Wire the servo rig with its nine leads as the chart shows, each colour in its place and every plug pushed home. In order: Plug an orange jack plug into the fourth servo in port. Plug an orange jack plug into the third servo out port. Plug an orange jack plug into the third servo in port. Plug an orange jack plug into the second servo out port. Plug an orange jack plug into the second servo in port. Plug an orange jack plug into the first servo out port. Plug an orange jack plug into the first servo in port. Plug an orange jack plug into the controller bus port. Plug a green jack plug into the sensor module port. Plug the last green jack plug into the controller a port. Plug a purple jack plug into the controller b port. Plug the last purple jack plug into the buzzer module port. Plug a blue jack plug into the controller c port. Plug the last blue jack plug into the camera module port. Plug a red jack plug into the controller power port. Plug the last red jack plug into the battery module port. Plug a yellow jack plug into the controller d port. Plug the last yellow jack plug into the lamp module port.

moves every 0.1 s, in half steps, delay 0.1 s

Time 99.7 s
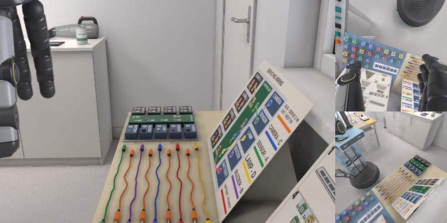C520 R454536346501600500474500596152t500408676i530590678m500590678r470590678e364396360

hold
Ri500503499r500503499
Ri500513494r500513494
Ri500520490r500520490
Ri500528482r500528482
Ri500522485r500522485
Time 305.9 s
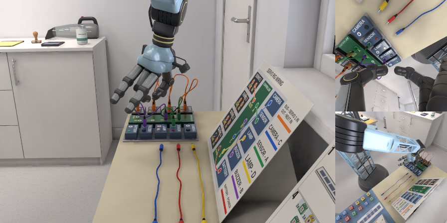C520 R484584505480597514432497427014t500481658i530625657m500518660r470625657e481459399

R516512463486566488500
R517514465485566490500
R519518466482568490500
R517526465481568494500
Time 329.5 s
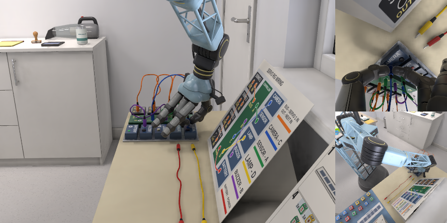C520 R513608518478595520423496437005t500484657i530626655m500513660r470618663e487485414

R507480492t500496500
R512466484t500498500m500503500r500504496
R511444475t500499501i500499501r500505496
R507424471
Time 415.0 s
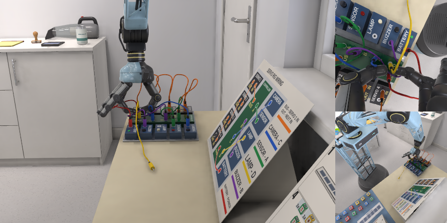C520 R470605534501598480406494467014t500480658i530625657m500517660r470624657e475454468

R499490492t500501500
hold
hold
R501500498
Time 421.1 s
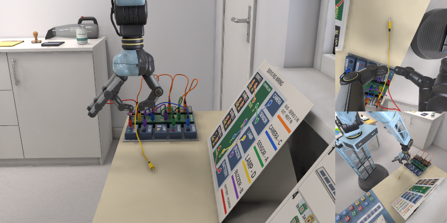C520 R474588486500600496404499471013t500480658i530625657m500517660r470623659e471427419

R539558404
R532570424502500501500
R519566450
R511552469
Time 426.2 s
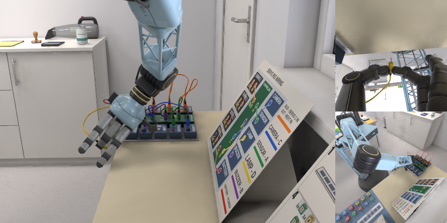C520 R446612487436576489498485401002t500485657i530597675m500511659r470608670e485492402

Ri500512494r500507495
Ri500517490r500508494
Ri500517489
Ri500517488r500506495
Rr500506495
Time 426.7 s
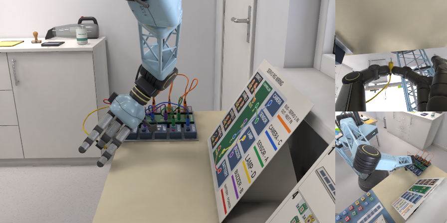C520 R446612487436576489498485401002t500485657i530611667m500511659r470614666e485491402

Ri500508494r500506495
Ri500506495r500506495
Rr500506495
hold
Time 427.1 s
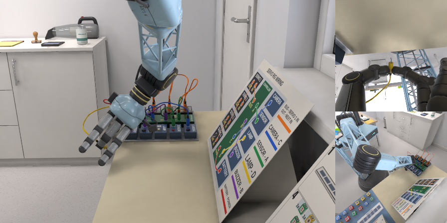C520 R446612487436576489498485401002t500485657i530625657m500511659r470617664e485491402

R500500500500498500500
hold
hold
R514512499500502503500
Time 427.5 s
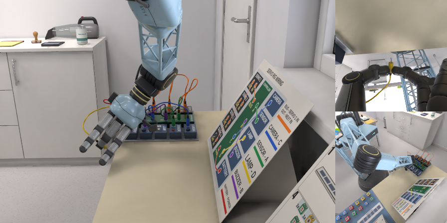C520 R446612487436576489499485401002t500485657i530627655m500511659r470619662e485491403

R525520498
R525514498502498491500
R518498500506496478500
R516490500505496467500
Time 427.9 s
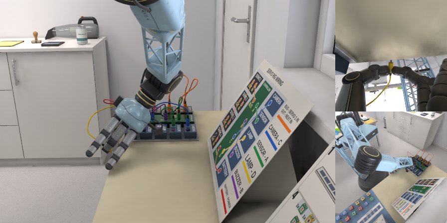C520 R451615487438578489499486401002t500485657i530627655m500511659r470619662e485493403

R523490498507496458500
R528490498508494454500
R527490497508496454500
R523494498506496460500e494426522
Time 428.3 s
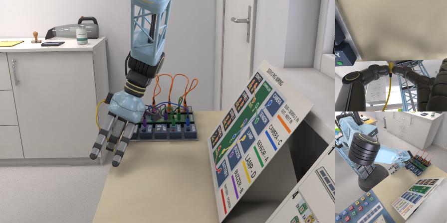C520 R455614487463593492499491400003t500485658i530627655m500512661r470619662e485478404

R517494499508498467500e493442520
R508478499504498480500e492452509
R501458498502500494500e490456494
R502432501503500503500e485454471
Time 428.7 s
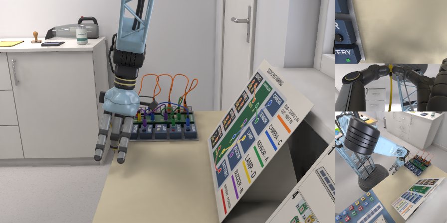C520 R458611487482598495499495400003t500485657i530627655m500512661r470619662e484465408

R503414503505504510500
R517410517506512511500
R534424535506524511500
R556454557503538508500
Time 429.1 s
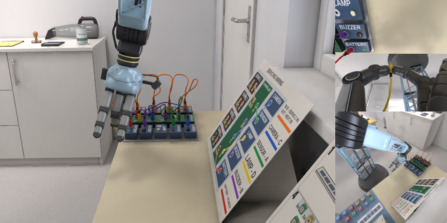C520 R460593489477597500493498400003t500485657i530627655m500512661r470619662e480455401

R572484573502548504500
R579500582502554501500
R581502581502554501500
R579502577502554501500
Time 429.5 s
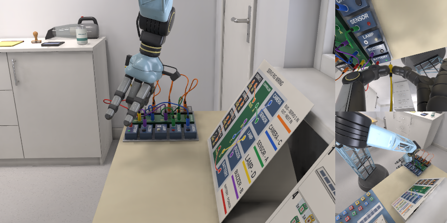C520 R475590504476597509459498409003t500485657i530627655m500512661r470619662e481456404

R574510573503550500500
R553528554501536498500
R531546532501522498500
R512552513
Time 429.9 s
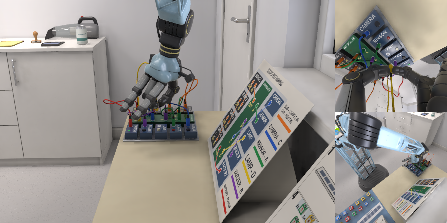C520 R488593517478596517434498425003t500485657i530627655m500512661r470619662e483460413

R503546503
R500528500
hold
R498500499
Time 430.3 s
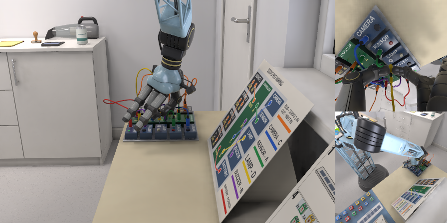C520 R489601518479596518432499427003t500485657i530627655m500512661r470619662e485466415

hold
hold
hold
R500506500497502503500
R500512503496502505500
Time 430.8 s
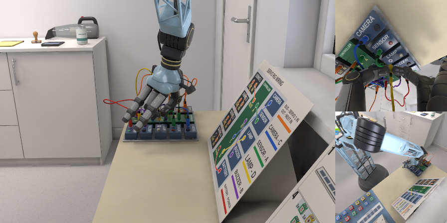C520 R489601518479596518432499427003t500485657i530627655m500512661r470619662e485466415

R500516503498500506500
R500516503
R500516500499500502500
R500516500
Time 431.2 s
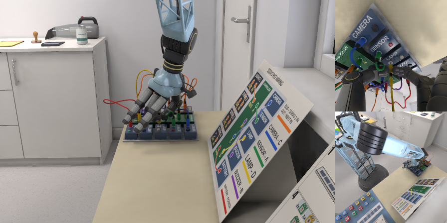C520 R489605518476596516431495427003t500485657i530627655m500512661r470619662e486470417

R500518500
R500518500
R500520500
R500522500
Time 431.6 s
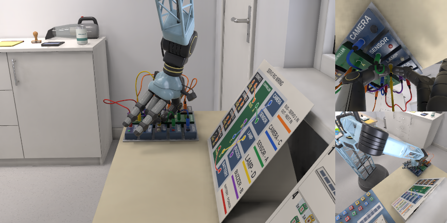C520 R489607518476596516431495427004t500485657i530627655m500512661r470619662e486472417

R500518500
hold
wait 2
R498512499t500496502i500498502m500504500r500505496
R498510499t500494502m500506500
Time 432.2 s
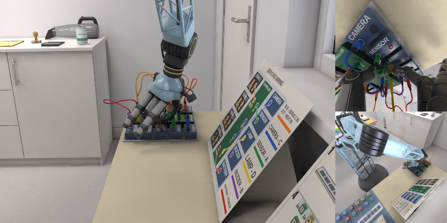C520 R489607519476596516431495427004t500485656i530627655m500513660r470619662e486473418

R498508499t500493502m500507500r500505496
R500498500t500494502
R500492500m500501500
R503490500m500499500r500501499
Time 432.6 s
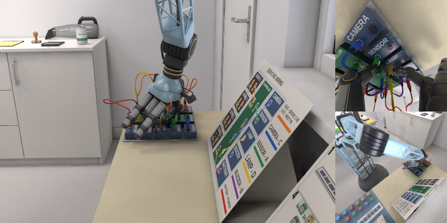C520 R489608518476596516431495427016t500479658i530625657m500519660r470623658e486473418

R505480497m500498500r500502498
R508466491
R509446481t500501500
R508432470500500500500r500503497
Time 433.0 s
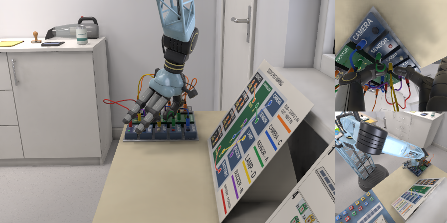C520 R490603517476596516431495427016t500478659i530625657m500517660r470623659e486470416

R504422450497500495500
R495424432494498489500t500502499e471412451
R479442415487498478500e468418448
R463462402481498470500e468432448
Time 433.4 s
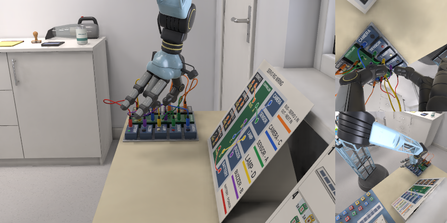C520 R490587505483598513432497427014t500479658i530625657m500517660r470622659e481455407

R448468404481500473500e465426461
R436462415486500480500t500501500e459414475
R428456427491500489500e456418475
R426454438e454428471
